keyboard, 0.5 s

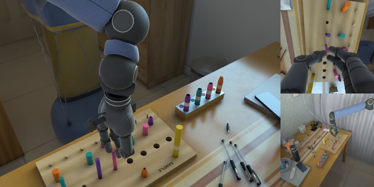R -62 576 466, -7 100 5, -57 -9 82, 2, tips 0 -13 177, 15 13 179, -15 9 177. Base. Camera 686, 0 64 77, 100 0 0

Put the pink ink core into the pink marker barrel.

> d26 r44 w25 x2 thumb 0 1 0
